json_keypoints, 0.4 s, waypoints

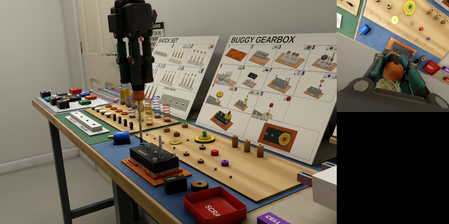R 728 -16 198, 0 0 -100, -15 -99 0, 30. Camera 213 -556 291, 73 64 -24, 65 -76 -6
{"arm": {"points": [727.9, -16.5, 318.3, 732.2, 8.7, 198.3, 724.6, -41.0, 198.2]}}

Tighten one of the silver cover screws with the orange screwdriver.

{"arm": {"points": [728.4, -17.2, 316.1, 746.2, -5.7, 196.2, 711.5, -27.7, 196.0]}}
